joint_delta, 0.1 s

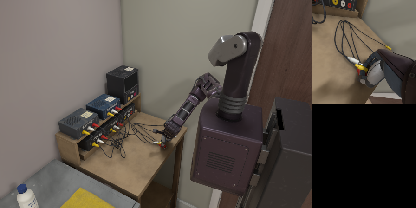R joints 65 73 -118 121 20 -73 155, 346 -347 808, 17 15 -97, 31 -95 -9, 2, tips 15 28 90, 15 47 92, 6 37 53, -8 36 47, -18 35 43. Torso joints 710. Base. Camera 56 538 1619, 30 -80 -51, -93 -37 3

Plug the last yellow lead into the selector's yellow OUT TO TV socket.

R480476495486471474527498t500506498i501495498m500500500r500500500l500500500 B500500500
